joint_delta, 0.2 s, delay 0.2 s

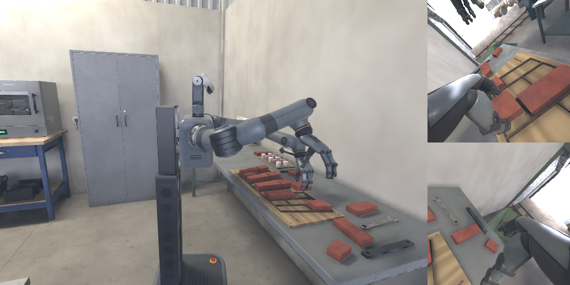R joints 45 94 -25 105 -114 99 -105, 519 -399 251, -1 0 -100, 57 -82 0, 96, tips 17 -13 122, 29 106 123, 6 107 125, -18 107 121. L joints 82 26 -75 79 97 -50 -18, 583 -147 82, 0 0 -100, -13 99 0, 51, tips 17 -12 124, 27 -79 125, 6 -80 124, -14 -42 57. Torso joints 634. Base. Camera 98 -1181 530, 3 97 -22, 100 -3 1

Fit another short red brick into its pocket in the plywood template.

L479490498480501504484485t502475496i499513499m500513497r500500500 B500500500
